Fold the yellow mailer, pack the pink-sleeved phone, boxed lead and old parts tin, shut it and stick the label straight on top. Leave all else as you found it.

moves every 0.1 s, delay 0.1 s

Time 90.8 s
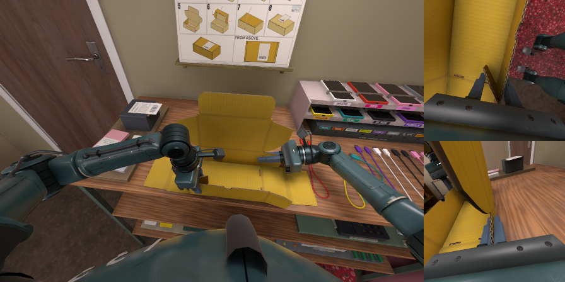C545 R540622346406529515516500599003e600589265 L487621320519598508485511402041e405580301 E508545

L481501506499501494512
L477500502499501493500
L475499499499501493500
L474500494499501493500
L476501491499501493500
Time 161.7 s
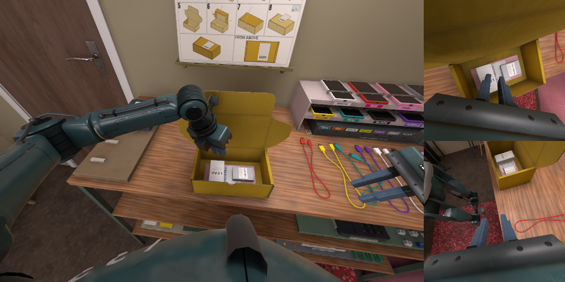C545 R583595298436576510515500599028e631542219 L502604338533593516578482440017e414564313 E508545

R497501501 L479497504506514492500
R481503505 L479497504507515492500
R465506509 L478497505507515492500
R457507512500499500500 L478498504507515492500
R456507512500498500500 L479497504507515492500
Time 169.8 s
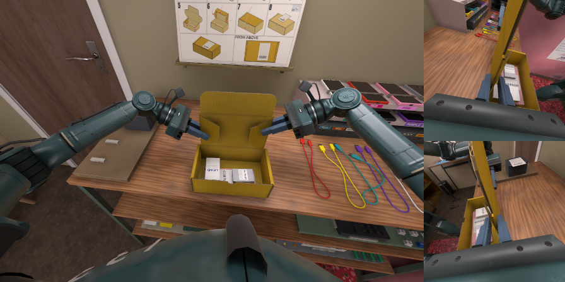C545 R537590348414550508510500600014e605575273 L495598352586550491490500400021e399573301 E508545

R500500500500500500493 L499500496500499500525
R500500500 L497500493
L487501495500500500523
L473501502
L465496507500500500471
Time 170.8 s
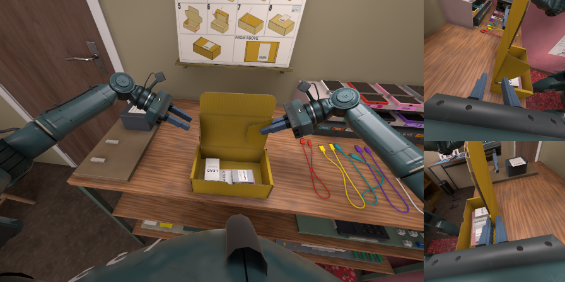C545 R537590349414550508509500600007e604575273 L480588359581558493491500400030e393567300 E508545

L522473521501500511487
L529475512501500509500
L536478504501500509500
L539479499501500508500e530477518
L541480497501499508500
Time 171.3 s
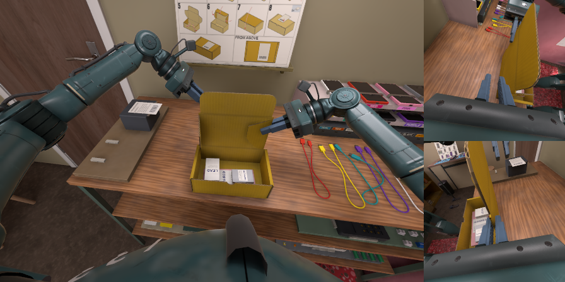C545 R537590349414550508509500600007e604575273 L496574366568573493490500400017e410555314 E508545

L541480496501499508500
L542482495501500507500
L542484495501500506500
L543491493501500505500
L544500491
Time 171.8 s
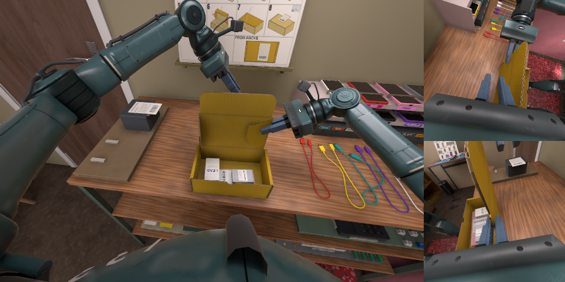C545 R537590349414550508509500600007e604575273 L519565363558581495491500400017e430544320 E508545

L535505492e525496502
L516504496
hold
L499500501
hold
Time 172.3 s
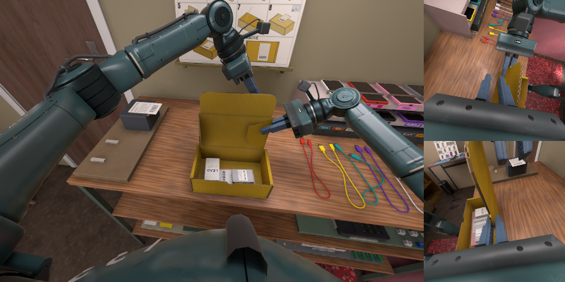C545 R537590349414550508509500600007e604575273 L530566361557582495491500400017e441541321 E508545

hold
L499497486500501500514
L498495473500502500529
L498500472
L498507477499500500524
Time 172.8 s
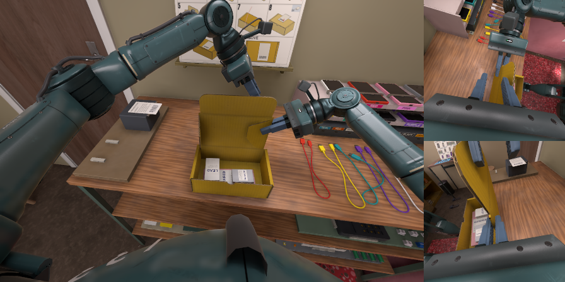C545 R537590348414550508509500600007e604575273 L530565354557582495489501401036e438542321 E508545

L499515481
L499520484499501500511
L500524488
L500525492
L500524496
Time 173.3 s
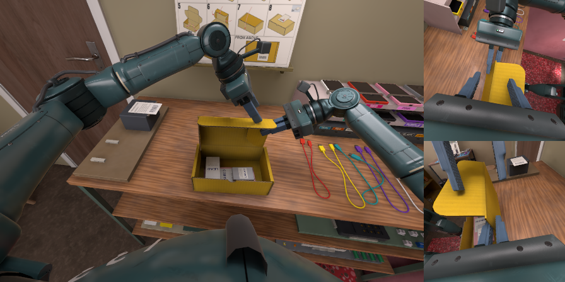C545 R536591348414550507508499600008e604575273 L529573346558582495490501401060e432547320 E508545

L500519498e498506499
L500505498
L500491498499501501492
L500482500
R501499501500501500509 L500479503500500501488
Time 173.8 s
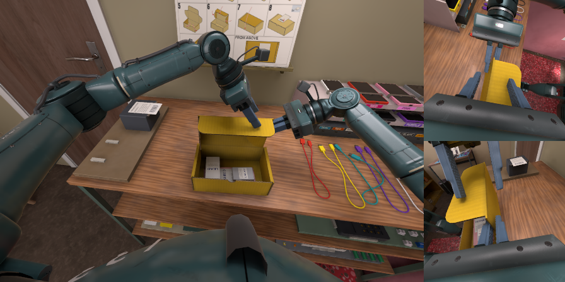C545 R537591348414550508508500600008e604575273 L529575346557582494489500401054e431549320 E508545

R500500500500502500500 L501480508
R500500498499502500522 L502482511
R501500497 L502489508
R501500497500501500524
R501500495
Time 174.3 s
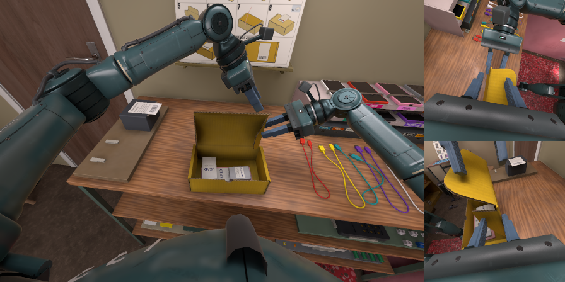C545 R537590348414550509511500599038e605576272 L529566349557582494489500401046e435543321 E508545

R505500493500500500522
R519500495e510495492
R533501498500500500460
R538503501500500500460
R534508504500500500460
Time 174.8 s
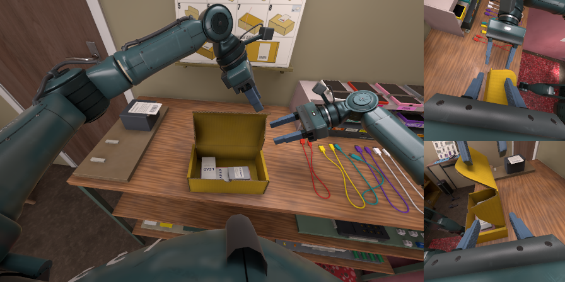C545 R547591345414550510511500599059e609574268 L529566349557582494489500401046e435543321 E508545

R521519514500500500460
R507529523500500500460
R495533525500500500464
R488532522
R480531515
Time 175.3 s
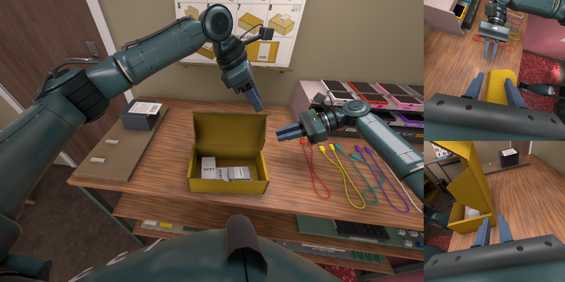C545 R553604354414550509511500599014e604576273 L529566349557582494489500401046e435543321 E508545

R472530509
R467529504
R467526502
R479515501
R493505500
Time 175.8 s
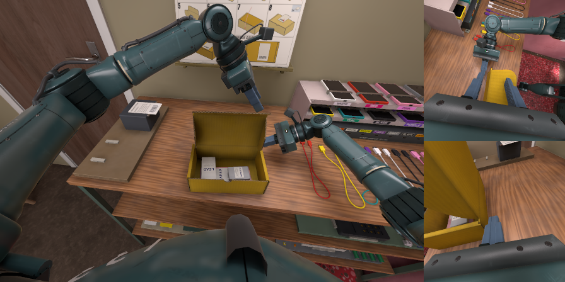C545 R538619358414550509511500599000e592582279 L529566349557582494489500401046e435543321 E508545

hold
hold
hold
hold
R489500501500496500500 L493505498500497500492
R480501501500493500500 L488510496500494499500
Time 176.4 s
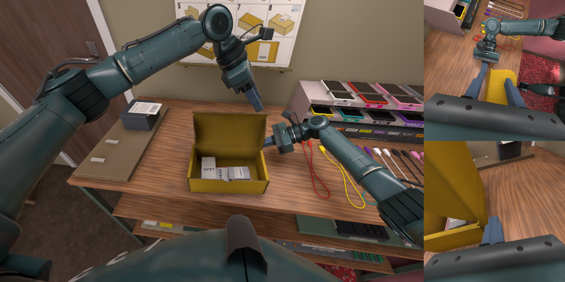C545 R537619358414550509511500599000e592583279 L529566349557582494490500401046e435543321 E508545

R481502497 L489514496
R488502492e504503496 L496516494500498500510
R496502493 L501519487502500501500
L501520480504500500510e487506497
L499523476506500500500
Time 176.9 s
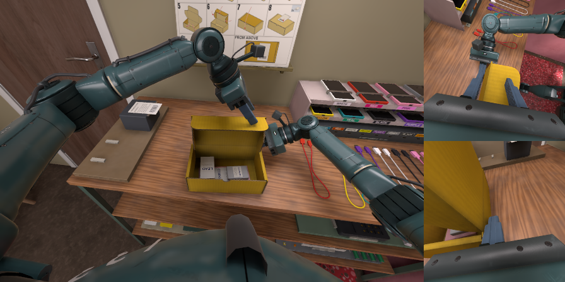C545 R530620356413550505505500600000e589583281 L526575344557582499495502400050e427548320 E508545

R499500500 L498526475507500500500
L499528477508500500500
L499528480508501500503
L500525485508500500500
L500524489508500500500
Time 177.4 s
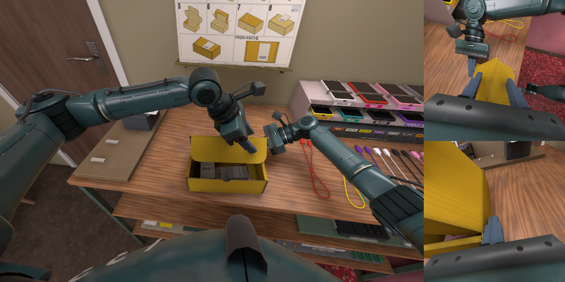C545 R530620356413550505505500600000e589583281 L525588332558581510495515401053e420553318 E508545

L500522493510500500500
L500520496513500500494
L500516496515500500500
L500513495514500500497
L500511494512500499500
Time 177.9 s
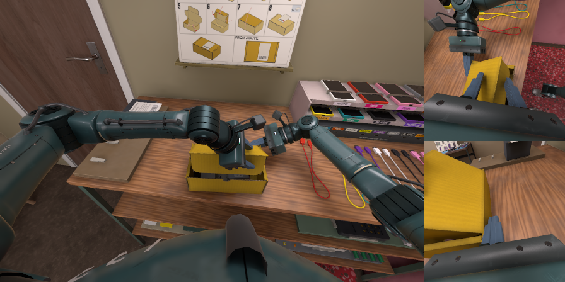C545 R530620357413550505505500600000e589583281 L525598327559576526495536407045e418559316 E508545

L500512494511499499500
L500512493508499500497
L500512494505500500500
L501508496
L500504499
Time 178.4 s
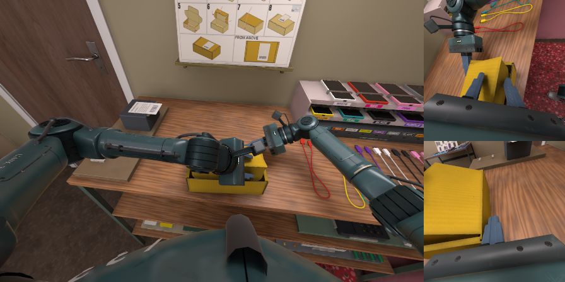C545 R530620356413550504505500600000e589583281 L525604324560571538496550413044e418566314 E508545

L500502500500500500500
hold
L500501500
L500501500498500501510
L499503497492501501500
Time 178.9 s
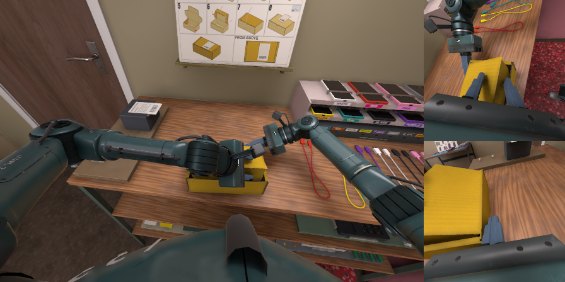C545 R530620356413550505505500600000e589583280 L525604323560570538496550414044e418567313 E508545

L498505495485502501516e496490502
L498507494482501501500
L499507492481501502500
L499508493482500502500
L499507495484500501500
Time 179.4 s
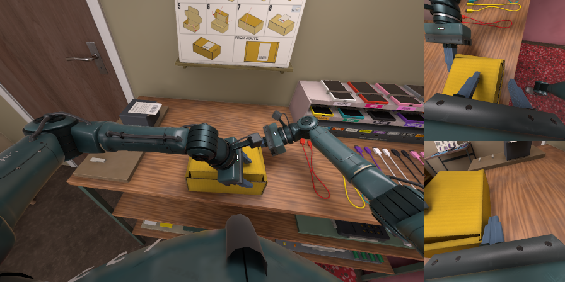C545 R530620356413550505505500600000e589583280 L524607320558580515493524403062e417564314 E508545

L500508496487500501500
L500509498490500501503
L500508499494500500500
L499510499
L499510499
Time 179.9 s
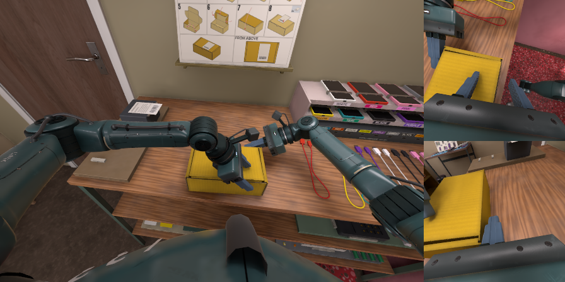C545 R530620357413550505505500600000e589583281 L524609319559581501493507400065e418564314 E508545

hold
hold
hold
hold
L489493501498500502495
R503500501 L478479504499500501500
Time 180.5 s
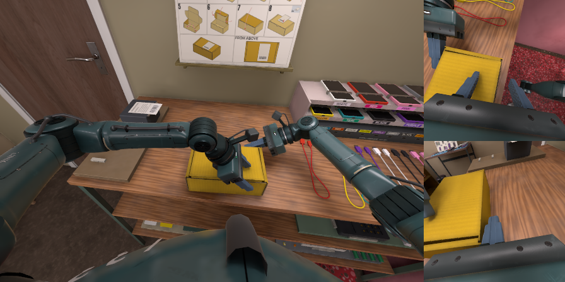C545 R530620356413550505505500600000e589583281 L524609319559581502493507400065e417565314 E508545

R519497502501500499500 L467478510504501497500
R536495502504500499500 L458489514508502496500
R542496495509501498500 L454496516509502495500
R540498487513502497540 L454497517509502495500e452491469
R532499481513502497540 L453497516509502495500e457488467
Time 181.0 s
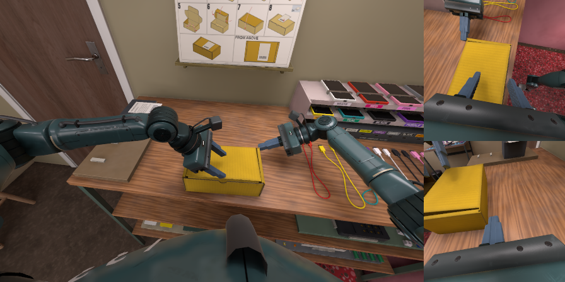C545 R545619355415552510506490599000e595582277 L503602325564577509492518402060e398560305 E508545

R521501478512502497540 L453497516509502495500
R509503477509501498540 L453498516509502495500
R501504477507501498540 L455499516509502495500
R497504477507501498500 L461504514509501496500
R496504476507501499500e515499472 L469512511507501497500
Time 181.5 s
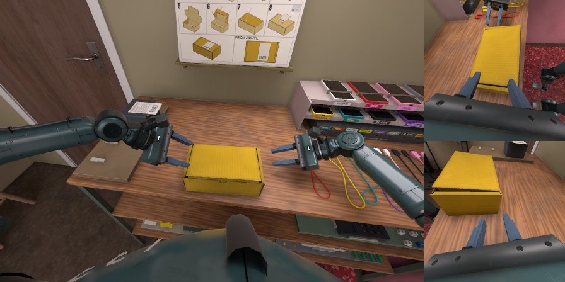C545 R552620343419553523508471595043e609585258 L478601334571567519491536407060e377554286 E508545

R496504475506501499500 L484525506504501498500
R495504476506501499500 L498537502
R488503481505501499500 L504542500
R482502487504500499500 L505540499
R484502493 L506525499
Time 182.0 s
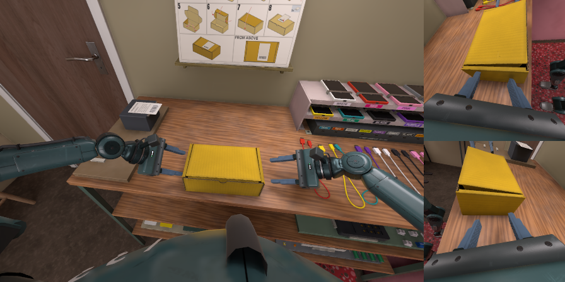C545 R547621331421552531509460591060e615584244 L473618337573565522491541409060e375558282 E508545

R489501499 L508508499
R491500501 L509500499
R492500501 L509499499
R495500500
hold
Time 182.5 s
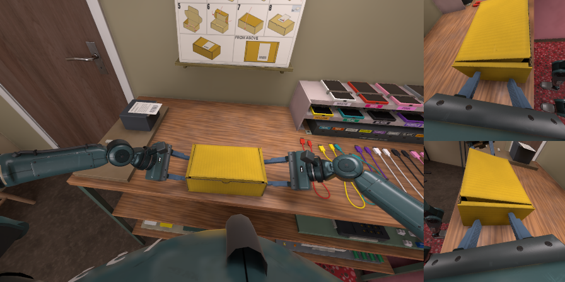C545 R542622330421553531509459591060e614585244 L476622336573565522492541409060e378562284 E508545

hold
L503500500
R497499500499500501500 L503499500
R497496502495500501500 L504496501495501500500e503496507
R496493504490500501500 L504492504490500500500
R496491506485499502500 L504490506485500501500
R497488508482499502500 L504488508482500501500
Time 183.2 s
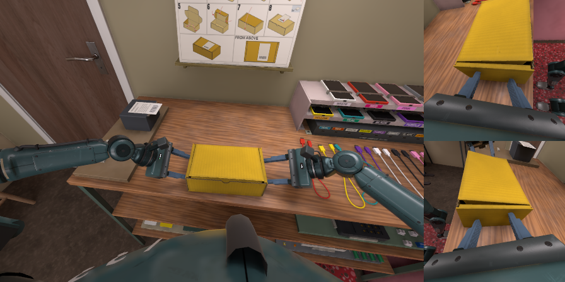C545 R542620331421554528509466594060e614585247 L476620337572567518491534406060e379561287 E508545

R497487509481500502500 L505487509481501501500
R497488510481500502500 L505487510481501501500
R497489511480499502500 L505488510480500501500
R498489512480499502500 L505489511480500501500
R498490513481500502500 L504490512481500500500
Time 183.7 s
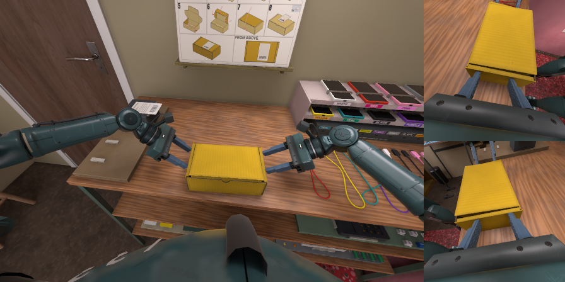C545 R542614336419558507510501600060e610581261 L477614342569572493491499400060e386560296 E508545

R499492513481500502500 L503491512481500501500
R500493514480500502500 L503491513480500501500
R500494514481500501500 L503492513481500501500
R499496509487500501500 L502495510487501501500
R499498505493500501500 L502497505493501500500
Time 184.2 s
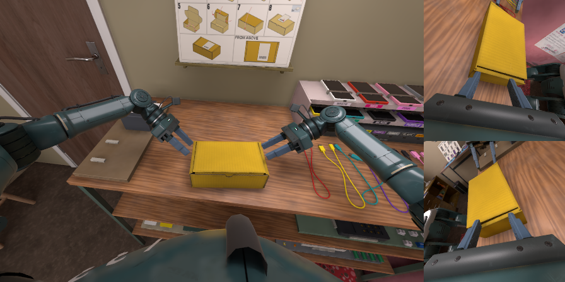C545 R543610344417554487509536593060e600577276 L478610349568566468492464407060e399561306 E508545

Le505497504
R499501500500499500500 L501500499500500499500
R499503494507499500500 L501502494507500499500
R498505488515500499500 L500504489515500498500
R498506485518500499500 L500506485519501498500
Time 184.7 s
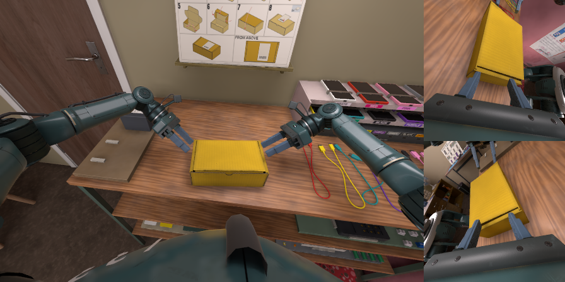C545 R543609344416553486509538592060e599577277 L478609350568566467492462408060e400561307 E508545

R498507485519500499500e521507472 L500506486519501498500
R497509487519499499500 L500507487519500498500
R497510487519499499500 L500509487519500498500
R498512487518499498500 L500511487519501498500
R499519487519500497500 L501513488518502498500
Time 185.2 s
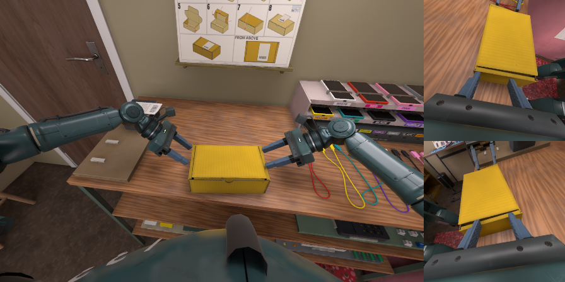C545 R542612337418556507510502599060e609581262 L478613343570571493492498400060e387561296 E508545

R499526488519500497500 L501515489518501499500e488501485
R498533488518500496500 L502516491518501499500e489501486
R497534489517500495500 L502512493516501498500e492501489
R497539488514499493500 L502511495513501499500
R501502504496500500500 L501498506494500501500
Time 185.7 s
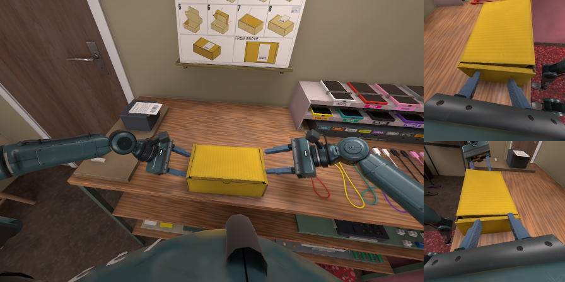C545 R542611334417549527513469594057e615583250 L477619338573567516491532406060e380561288 E508545

hold
R499491510
L500499498
hold
hold
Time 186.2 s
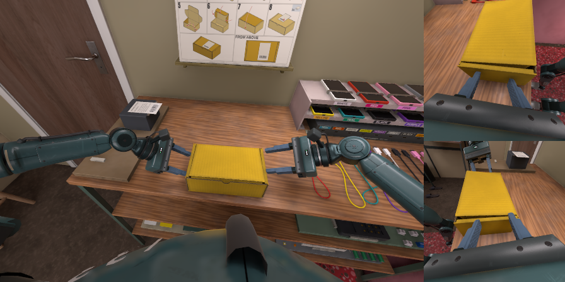C545 R542610334417549525513473595060e614583250 L477618338572568513491528404060e380560289 E508545

R500503501501500499497
hold
R499494500500500498500 L498501501500499500503
R497479499499501496503 L493501502500499500503
R490475497499502492500 L492500501500500500503
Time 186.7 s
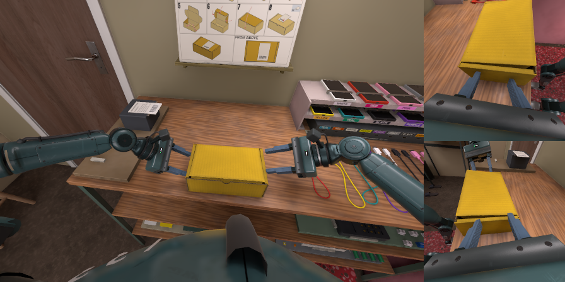C545 R542610334417550525512472595057e614583250 L476618338572568513491527404060e380560288 E508545

R479487493497502487500 L495500500500500500503
R475501493497503486500 L498501500500500500503
R479509495498503488500
R487511497499502492500 L500500500
R494508499
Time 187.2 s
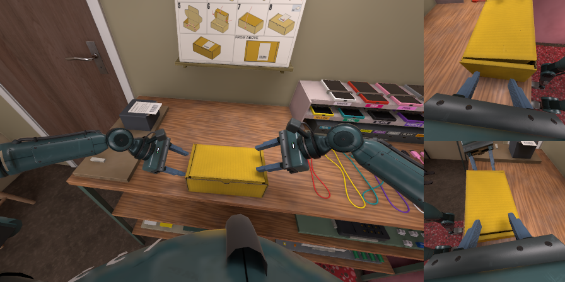C545 R532605331431567526511474596060e614577257 L474619338572568513491527404063e379560287 E508545

R499507499
R500507500499500500500
R500506500
hold
hold
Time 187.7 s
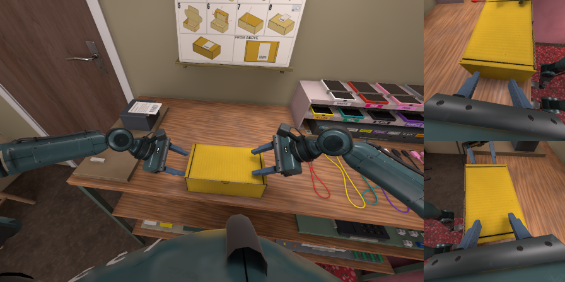C545 R530609331433570526511475596060e613578258 L474618338572568513491527404063e379560287 E508545

hold
R499486505501498499476 L491481502
R497474510501496497500 L482463503499500499469
R495478509502491495500 L480463506498498497500
R495491506503487493500 L484474508496496495500
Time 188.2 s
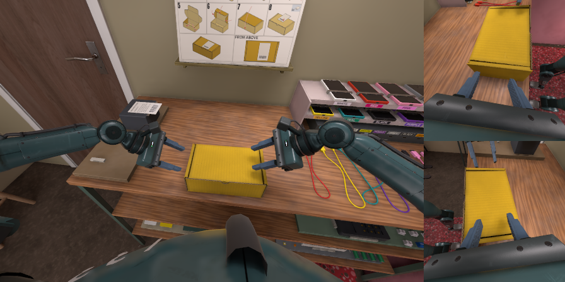C545 R530603333434571524507474596049e612577262 L470610339572568513491527404058e376556284 E508545

R496497506504486491500 L489484509494493492500
R496497507504486491500e489489521 L493491509493490489500
R495497507504485491500 L494495509492489488500
R495498507503485491500 L494496509491489488500
R495499508503486491500 L495497509491490487500
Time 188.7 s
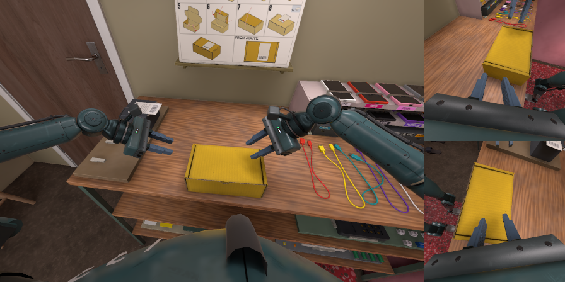C545 R527600337441579512477469592036e606572273 L465602344580557517509516402032e373555279 E508545

R495498508504486491500 L494497511492490487500
R495498508504485491500 L494497511492489488500
R495497508503485492500 L494497511491489488500
R495497508503486492500 L493497511491489488500
R495498509504486491500 L493497511492489488500
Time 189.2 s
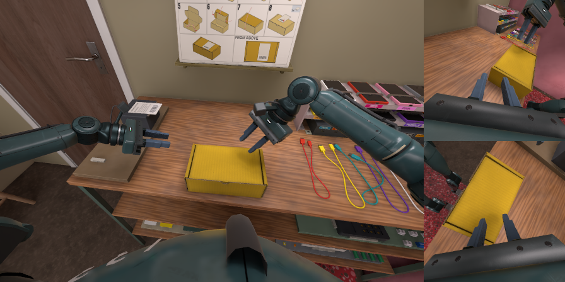C545 R525599341453588502447470580036e598567284 L461600350588541525530494405032e372557277 E508545

R495498509504486491500 L493497511492489488500e500512493
R495497509504486491500 L493497511492490487500e501516492
R495497509504485491500 L493498511492490487500e502517492
R496497509503485491500 L493497512492489488500e502516492
R496498509503486491500 L493497511491489488500e503517492
